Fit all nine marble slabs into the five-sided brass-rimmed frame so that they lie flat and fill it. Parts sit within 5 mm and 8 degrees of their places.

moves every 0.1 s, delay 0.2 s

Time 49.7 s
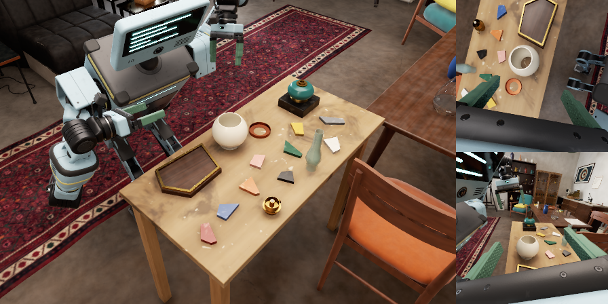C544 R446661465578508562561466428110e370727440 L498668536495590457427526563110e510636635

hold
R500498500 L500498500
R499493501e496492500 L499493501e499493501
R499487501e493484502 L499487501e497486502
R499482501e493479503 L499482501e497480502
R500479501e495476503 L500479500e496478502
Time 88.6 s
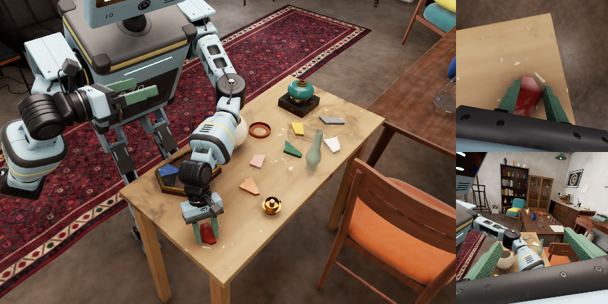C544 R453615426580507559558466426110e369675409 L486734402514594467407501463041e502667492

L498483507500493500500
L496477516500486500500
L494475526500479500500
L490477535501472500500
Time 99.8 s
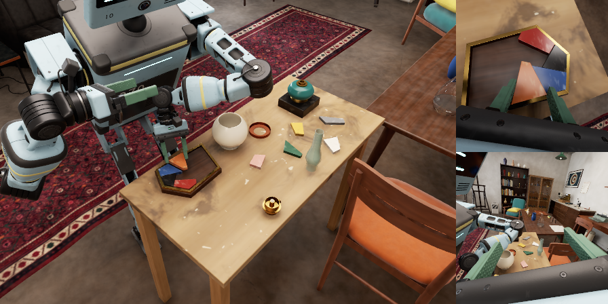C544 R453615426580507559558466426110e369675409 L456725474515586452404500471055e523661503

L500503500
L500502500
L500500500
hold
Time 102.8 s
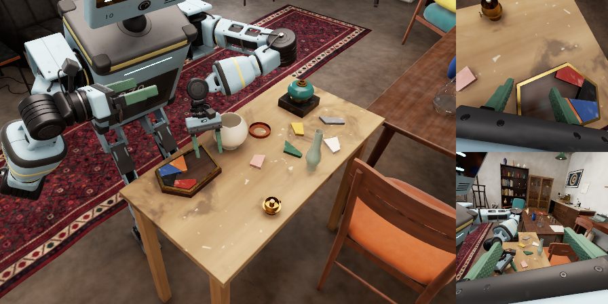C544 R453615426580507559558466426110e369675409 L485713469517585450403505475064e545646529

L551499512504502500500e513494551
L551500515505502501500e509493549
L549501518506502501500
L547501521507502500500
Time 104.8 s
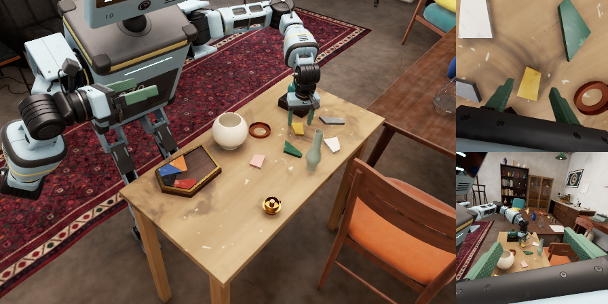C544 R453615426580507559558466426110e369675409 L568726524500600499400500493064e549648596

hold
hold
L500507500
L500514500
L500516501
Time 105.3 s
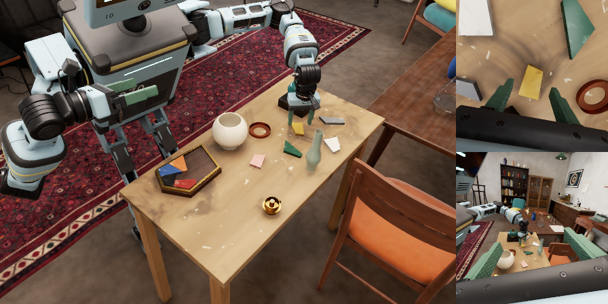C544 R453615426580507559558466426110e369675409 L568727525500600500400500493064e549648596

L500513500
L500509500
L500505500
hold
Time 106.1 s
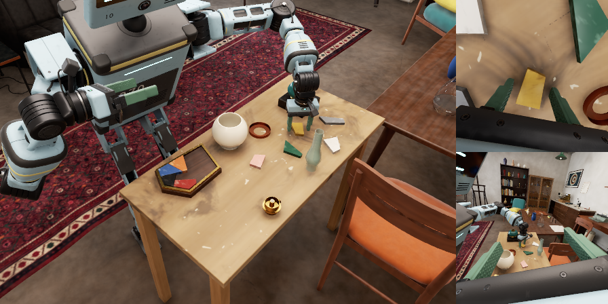C544 R453615426580507559558466426110e369675409 L568734526500600500400500493064e550649594

L500500500500500500460
hold
hold
L500497500
L500494499
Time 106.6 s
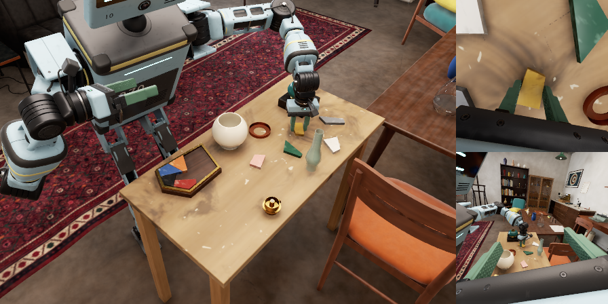C544 R453615426580507559558466426110e369675409 L568734526500600500400500493039e550649594

L497489496500502500500
L493485492500504500500
L485483483500507500500e504491488
L478482475501511500500
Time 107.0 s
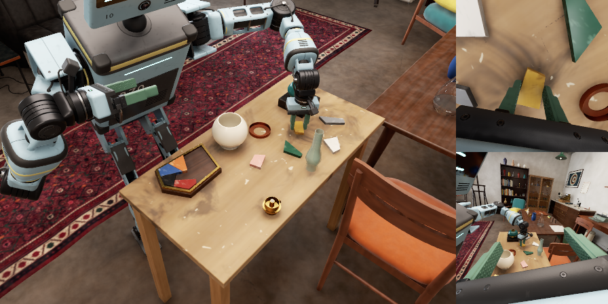C544 R453615426580507559558466426110e369675409 L567731524500600500400500495039e550649594

L472482467500515500500
L469484463500517500500
L467486462500517500500
L464488463500517500500e504490462
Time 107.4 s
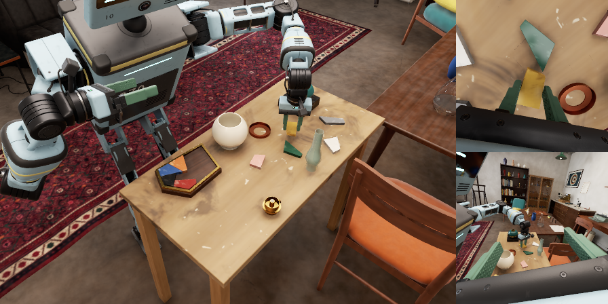C544 R453615426580507559558466426110e370675409 L557723512500600500401500514039e552645587

L462492465500517500500e502489461
L460496466500517500500e500491460
L458499468500517501500e498494458
L457499469499517501500
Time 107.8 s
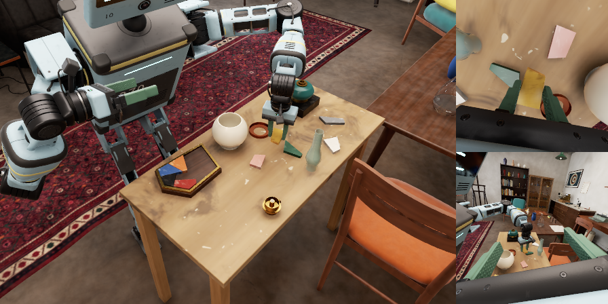C544 R453615426580507559558466426110e369675409 L541719496500600501408500539039e553641570

L457499470499517500500
L456500472500517500500
L455500473500517500500e488496456
L454500474500517500500
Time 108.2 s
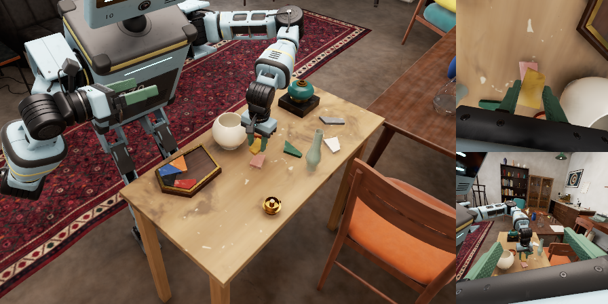C544 R453615426580507559558466426110e369675409 L523719482500600500421500561039e552639552

L453500476500517500500
L452501478500517501500
L451503480499517501500
L451505483499517500500e476503462
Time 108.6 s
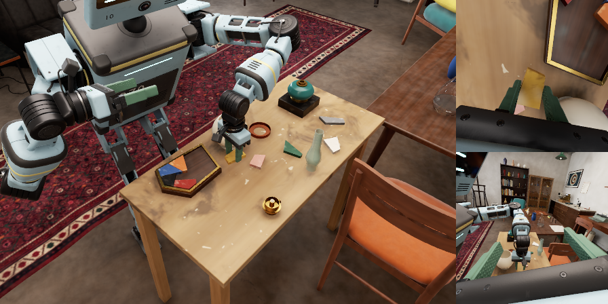C544 R453615426580507559558466426110e370675409 L505719472500600501437500578039e545638532

L450507485500517500500e473504462
L451509487500517501500e473506466
L455509489500515501500
L462506490500513500500
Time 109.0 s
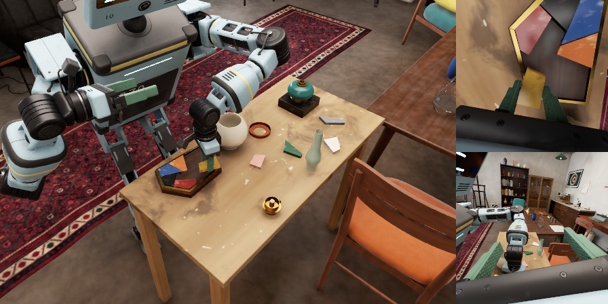C544 R453615426580507559558466426110e370675409 L480722464500600501462499593039e535640515

L473505493500509500500
L483503496499505500500
L492501498499503500500
hold
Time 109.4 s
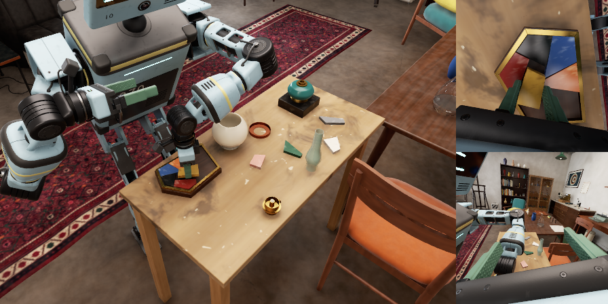C544 R453615426580507559558466426110e370675409 L466724460500600501479499598039e524643504

hold
hold
L501500501
L501501501501499501500
L501503501
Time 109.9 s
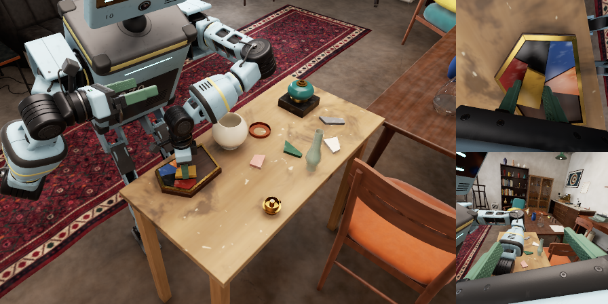C544 R453615426580507559558466426110e370675409 L464724459500600500481500598039e523644503

L500504500
L500504500
L500504500
L500504500
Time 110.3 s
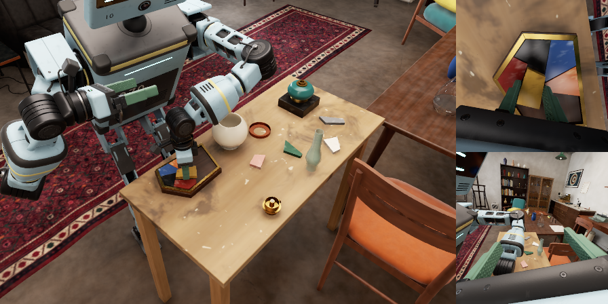C544 R453615426580507559558466426110e369675409 L465726460499600501480499598039e523645503

L500504500
L500503500
L500502500
L500500500
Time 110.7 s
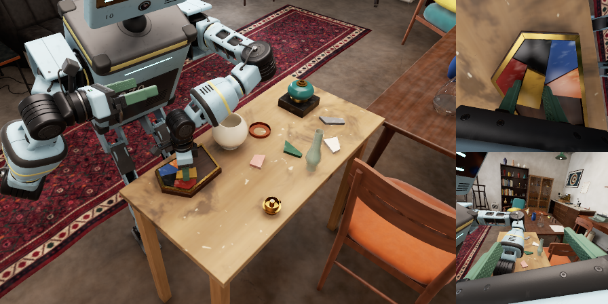C544 R453615426580507559558466426110e369675409 L465728460499600501480499598039e523646503

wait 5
L499499499
L497499498
hold
L499500500500500500510
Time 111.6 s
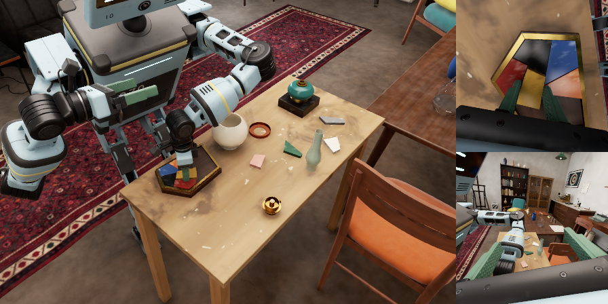C544 R453615426580507559558466426110e369675409 L464728460499600501480499598039e523646503

L500500500500500500509
hold
hold
hold
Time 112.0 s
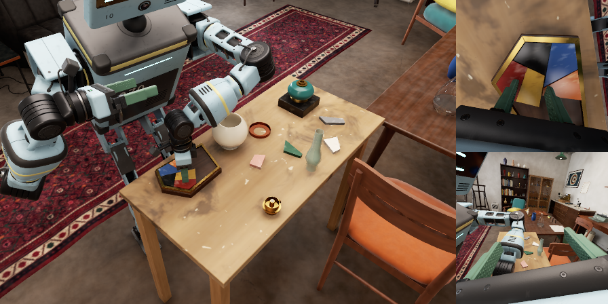C544 R453615426580507559558466426110e369675409 L464727459499600501480499598048e522646502

hold
L500497500
L501494501
L507490502499501499500
L515487503497501497509
L526485505494501495500
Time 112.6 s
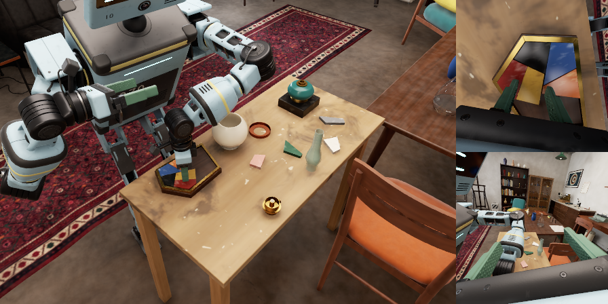C544 R453615426580507559558466426110e369675409 L464726459499600501480499598048e523645502

L538485508492502493500
L547486510491502491500
L552487511491502490500
L554487512491503490500e524482537
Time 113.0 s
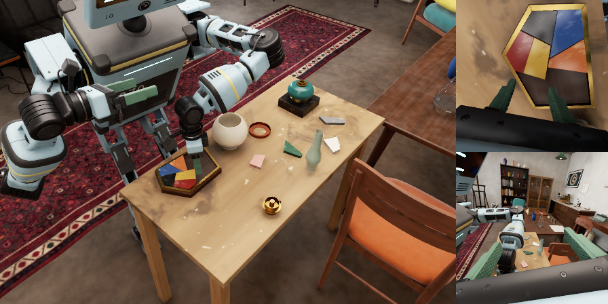C544 R453615426580507559558466426110e369675409 L477719462508599491483510598057e530639509

L554487512491503490500e523483540
L552489514492503491500e522490542
L552492516493502492500e521495545
L552495518495502493500e520499548
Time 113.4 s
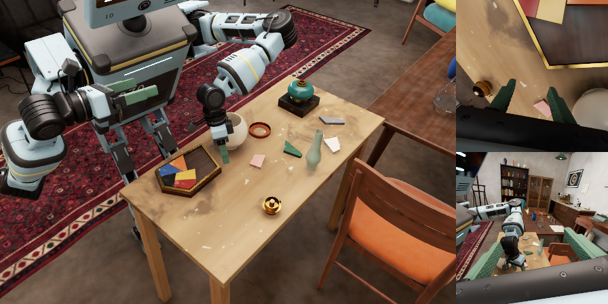C544 R453615426580507559558466426110e369675409 L501714468521595477490526596057e540631526

L550498521497502495500e518501551
L550499522498502497500e514502552
L549500523499503498500e510505552
L549500524500503498500e509516555
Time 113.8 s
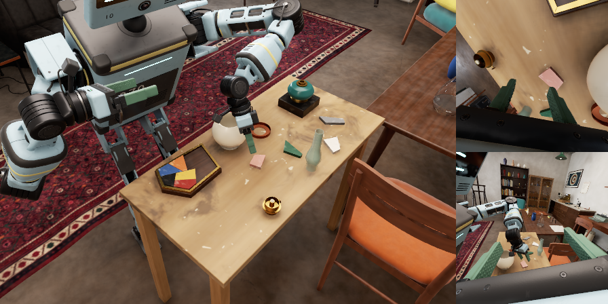C544 R453615426580507559558466426110e369675409 L523712476528591469495533594057e549631547

L548500525501502498500e505518551
L548500526501502499500e500515547
L546499526501502499500e498518546
L546499528501502499500
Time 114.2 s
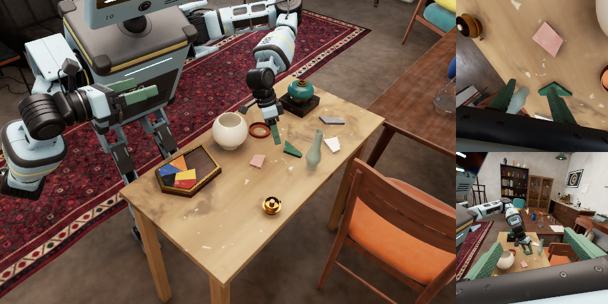C544 R453615426580507559558466426110e370675409 L545712487529590468500533594057e553636571

L547500530502502500500
L545502530503503501500
L543502530505503502500
L542506531507502504500
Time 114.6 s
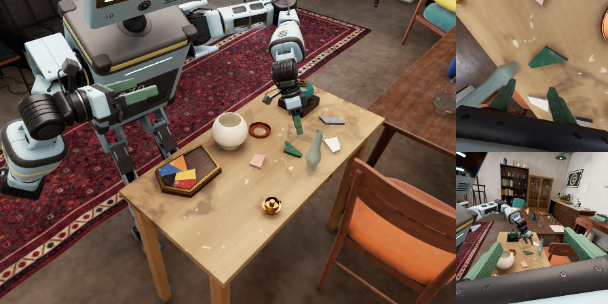C544 R453615426580507559558466426110e369675409 L565712500528591470503531595057e551643590

L540510533508503505500
L538514535509503506500
L537517537510503508500
L535518536510503508500
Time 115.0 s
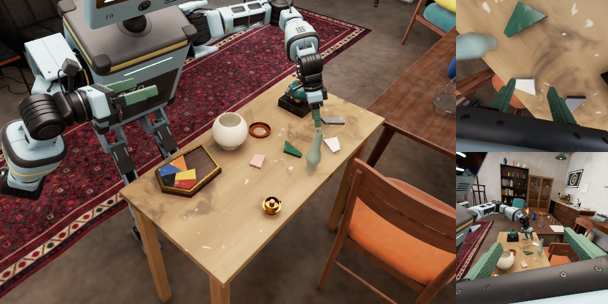C544 R453615426580507559558466426110e369675409 L583715515521595478506521598057e548646598

L534518536510503508500
L532516533510502508500
L527513528509502507500
L519510520506502505500
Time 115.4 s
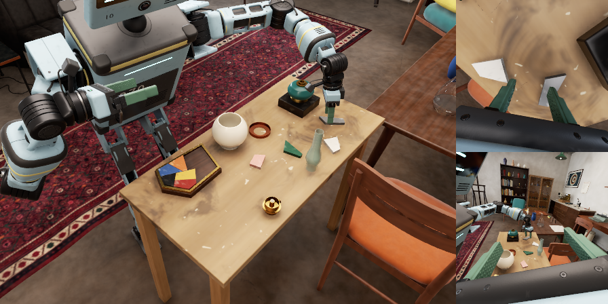C544 R453615426580507559558466426110e369675409 L598723531507599492508507599057e549647596

L511506512504501503500
L505502505
hold
L500500500
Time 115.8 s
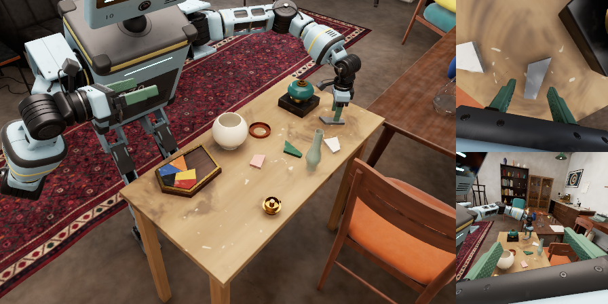C544 R453615426580507559558466426110e370675409 L605727538500600500509500600057e551649589

hold
L500502500
L500508501
L500514502
L501516502e503502493
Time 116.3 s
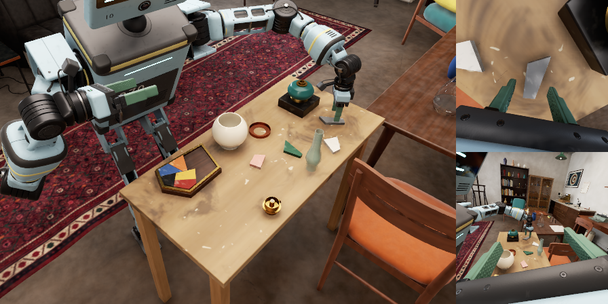C544 R453615426580507559558466426110e370675409 L605727539500600501509499600057e551649589

L501514501
L500509500500499500500
L499506500
hold
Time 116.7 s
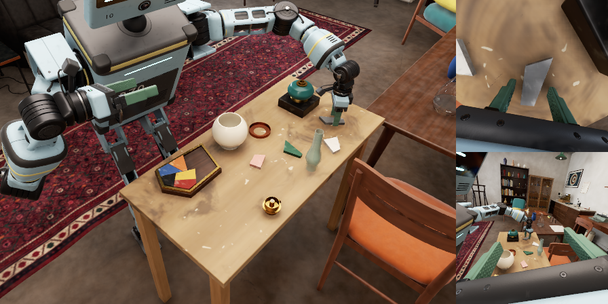C544 R453615426580507559558466426110e369675409 L605734540500600501509499600057e552650587

hold
L500499500500500500460
L500500500500500500460
L500500500500500500460
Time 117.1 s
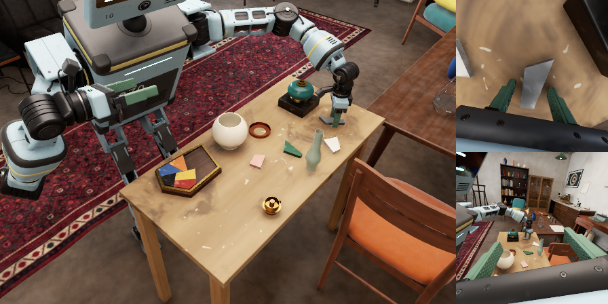C544 R453615426580507559558466426110e369675409 L605735540500600501509499600057e552650586

L500500500500500500460
hold
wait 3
L500497500
L500494499
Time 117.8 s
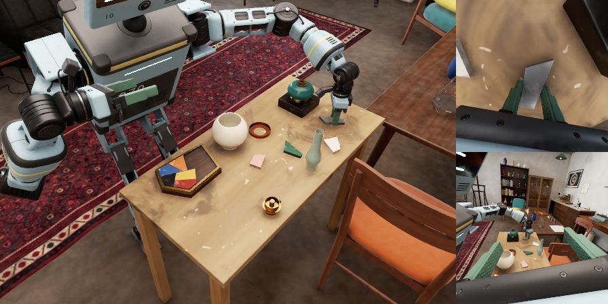C544 R453615426580507559558466426110e369675409 L605735540500600501509499600033e552650586

L498488497500501500500
L494483493500503500500
L487478485500505500500
L481474477500507500500
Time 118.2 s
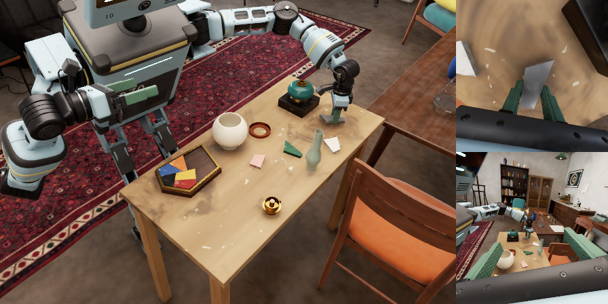C544 R453615426580507559558466426110e369675409 L605731539500600501510499600033e552649587

L476472470500509500500
L473473466500511500500
L472473464501512500500e502487487
L471473464501511501500e501486483
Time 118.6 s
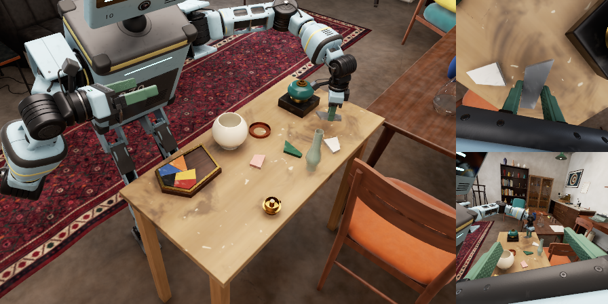C544 R453615426580507559558466426110e369675409 L596720528500600501521499598033e551646588

L470474464500511501500e502487482
L469477466500511500500e501488483
L467480467499511500500
L463487469500511500500
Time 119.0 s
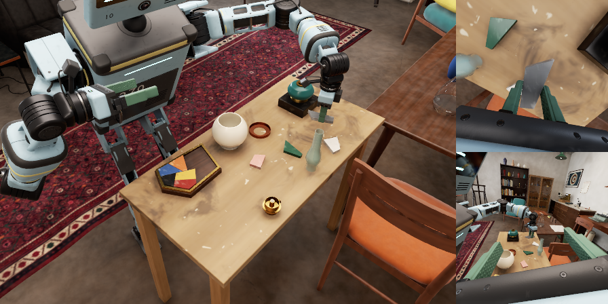C544 R453615426580507559558466426110e369675409 L585710514500600501536499593033e552641581

L460493471500511500500
L457498472500511501500
L455500472500511501500e499491478
L454500473500511500500
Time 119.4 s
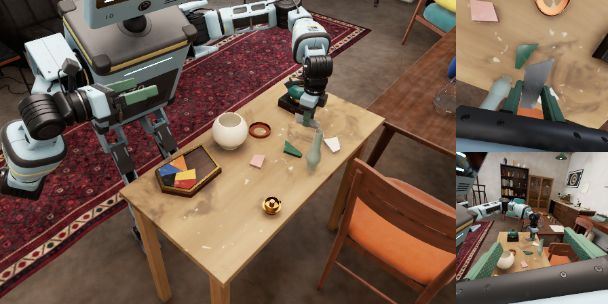C544 R453615426580507559558466426110e370675409 L567704498501600501553499585033e553637573

L454499475500511500500
L453500478500511501500
L452500481499511501500
L450500483499511500500e495494474
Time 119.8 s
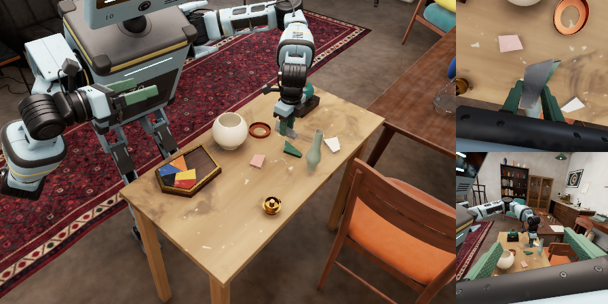C544 R453615426580507559558466426110e370675409 L547703486501600501566499575033e552634562

L450500484500511500500e493490472
L450500485500511500500
L450503488500511501500
L450507491500511501500
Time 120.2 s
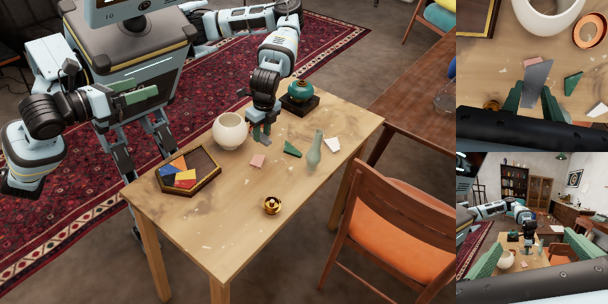C544 R453615426580507559558466426110e370675409 L525704478501600501578499563033e550631551

L451512494500511500500
L452516498500511500500e488501470
L453520501500511501500e486504469
L453522502500511501500e485508468
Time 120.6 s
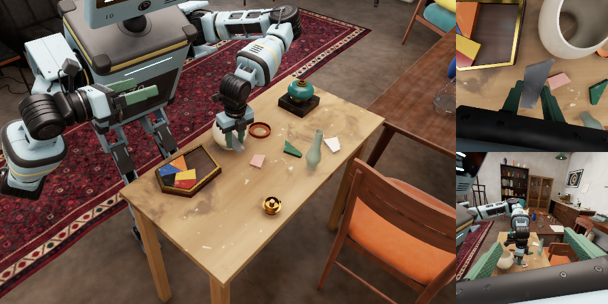C544 R453615426580507559558466426110e370675409 L506707475500600501586499550033e546631537

L453524503500511500500
L455523503500511500500
L458520503500510501500
L463517502500508501500
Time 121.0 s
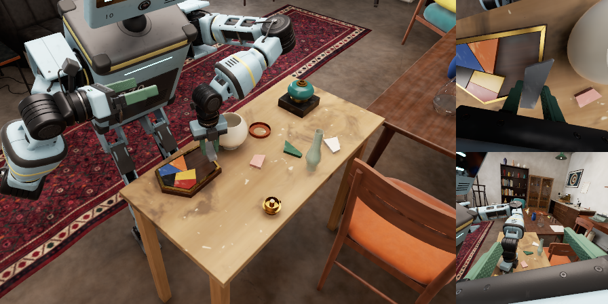C544 R453615426580507559558466426110e369675409 L482717476500600501594499533033e539634522

L474512502500506500500
L485507501500503500500
L494503501
hold
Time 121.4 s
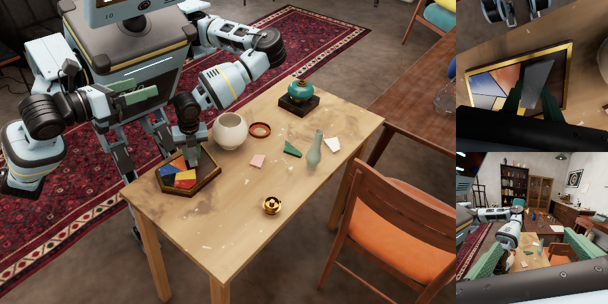C544 R453615426580507559558466426110e369675409 L468724476500600501598500522033e531639511

L500500500
L500500500500501500500
hold
hold
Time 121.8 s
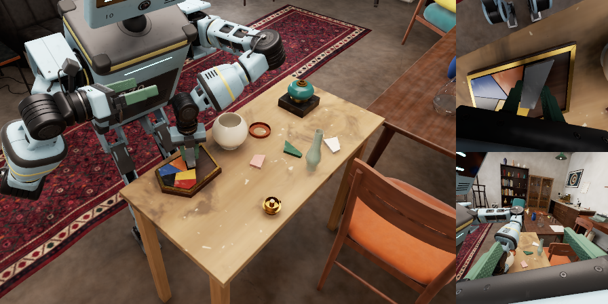C544 R453615426580507559558466426110e369675409 L467725476500600501598500522033e530640510

hold
L501500500499499500500
L501501500
L500503500
L500505500
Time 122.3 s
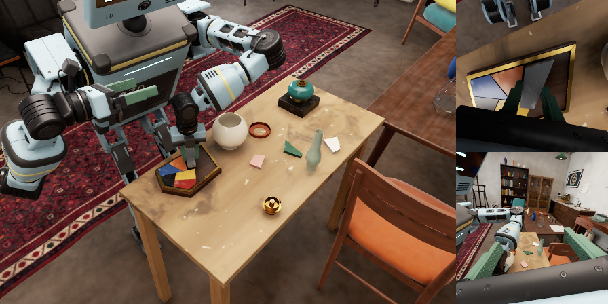C544 R453615426580507559558466426110e369675409 L468725477500600500598500522033e530640510

L500505500
L500504500
L500503500
hold
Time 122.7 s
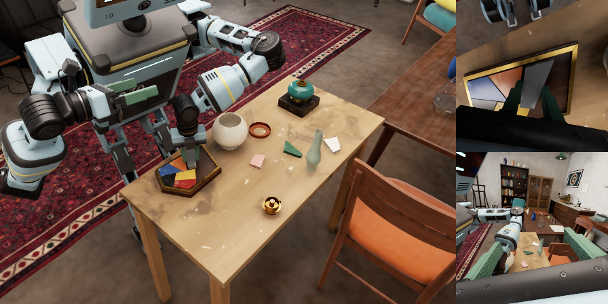C544 R453615426580507559558466426110e369675409 L468727477500600500598500522033e531641510

L500501500
L500502500
L500503500e499498499
L500500500
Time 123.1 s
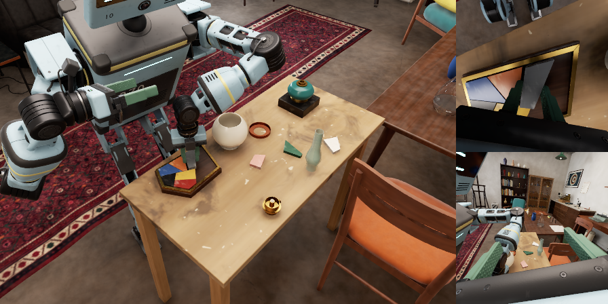C544 R453615426580507559558466426110e369675409 L468728477500600500598500522033e530642510

Le500502500
hold
hold
hold
